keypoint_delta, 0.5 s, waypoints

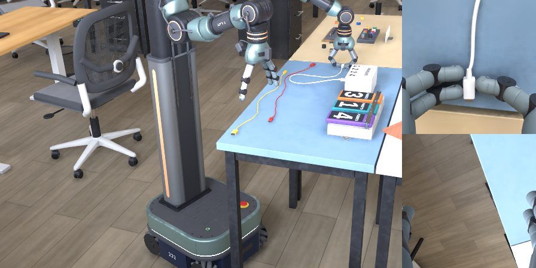R 130 605 1488, 0 100 0, 70 0 71, 126, tips 0 -75 146, 12 74 147, -12 74 147. L 572 840 2242, 0 100 0, -94 0 33, 12, tips 0 15 129, 12 -13 130, -12 -13 130. Base. Camera 839, -3 45 89, 100 7 0

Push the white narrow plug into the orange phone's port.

R501499500i500500500m500500500 L500503501510499497488499505t500493497i500508498m500507498 B500500500
